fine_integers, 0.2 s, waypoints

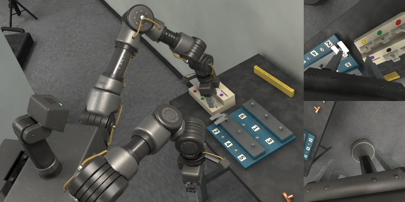R 448 89 340, 0 0 -100, 0 -100 0, 110. L 372 648 116, 12 5 -99, -1 100 5, 64. Camera 683 -555 1349, -32 65 -69, 95 27 -18
44836,8886,34049,31404,-6,6,11000,37248,64776,11568,-125,30152,814,6408

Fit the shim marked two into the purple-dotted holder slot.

44841,8877,34039,31410,-5,-3,11000,37463,63460,10543,5143,30406,874,6408
